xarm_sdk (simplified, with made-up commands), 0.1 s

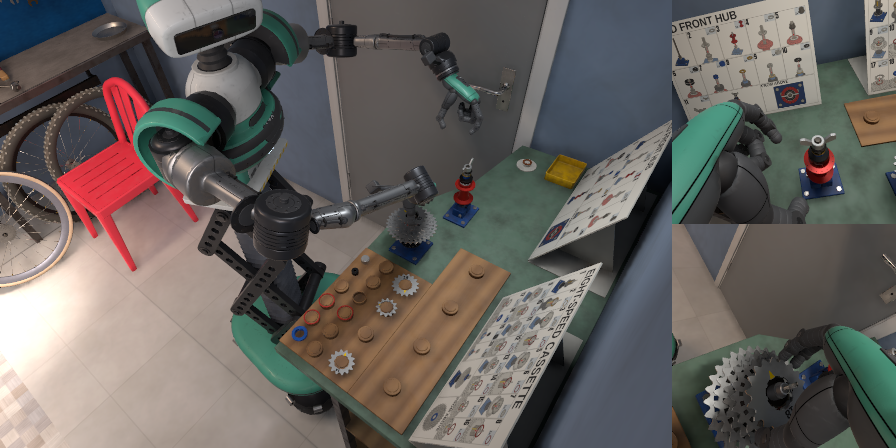R 445 -7 143, 0 -1 -100, -17 99 -1, 72, tips 15 3 124, 24 90 125, 6 91 125, -10 41 59, -21 41 53. L 525 213 251, -8 -42 -90, -98 19 -1, 40, tips 15 -9 117, 15 -85 118, 6 -43 75, -9 -40 66, -21 -39 60. Base. Camera 567 -792 995, -26 62 -74, 95 28 -10
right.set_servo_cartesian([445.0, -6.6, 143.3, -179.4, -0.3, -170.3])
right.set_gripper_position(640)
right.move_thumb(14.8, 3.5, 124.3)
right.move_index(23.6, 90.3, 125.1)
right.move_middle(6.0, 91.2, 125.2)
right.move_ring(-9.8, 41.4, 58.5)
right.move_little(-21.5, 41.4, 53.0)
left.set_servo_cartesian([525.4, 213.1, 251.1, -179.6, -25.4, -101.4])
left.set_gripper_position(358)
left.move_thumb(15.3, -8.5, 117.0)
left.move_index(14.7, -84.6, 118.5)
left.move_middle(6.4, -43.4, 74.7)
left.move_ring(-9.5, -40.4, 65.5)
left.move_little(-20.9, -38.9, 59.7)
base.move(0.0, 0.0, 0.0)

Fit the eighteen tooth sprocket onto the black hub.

right.set_servo_cartesian([443.9, -5.9, 141.9, -180.0, 0.0, -170.3])
right.set_gripper_position(509)
right.move_thumb(15.0, 9.6, 124.5)
right.move_index(23.8, 86.9, 125.4)
right.move_middle(6.0, 87.9, 125.0)
right.move_ring(-10.0, 41.2, 58.8)
right.move_little(-20.7, 41.0, 53.2)
left.set_servo_cartesian([525.3, 213.1, 251.0, -179.6, -25.4, -101.4])
left.set_gripper_position(356)
left.move_thumb(15.8, -9.0, 117.0)
left.move_index(15.1, -84.1, 118.0)
left.move_middle(6.4, -43.4, 74.6)
left.move_ring(-9.5, -40.4, 64.6)
left.move_little(-20.7, -38.8, 59.7)
